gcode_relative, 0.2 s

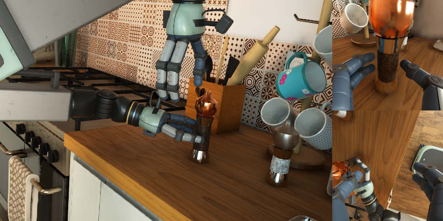R 629 -152 1119, 14 2 -99, -94 -30 -13, 92, tips 0 -55 146, 12 54 146, -12 54 147. L 783 -67 974, 64 -75 -17, -76 -65 0, 45, tips 0 32 146, 12 -30 146, -12 -31 146. Camera 187 -589 1225, 66 71 -25, 75 -65 11

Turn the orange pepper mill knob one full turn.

T1 G91 G1 X0.0 Y0.0 Z0.0 A0.0 B0.0 C0.0 S92.5
T2 G91 G1 X-1.2 Y1.0 Z0.1 A0.0 B0.0 C0.0 S88.6
T2 M100 (thumb) 0.0 18.0 0.0
T2 M100 (index) 0.0 -17.8 0.0
T2 M100 (middle) 0.0 -17.8 0.0
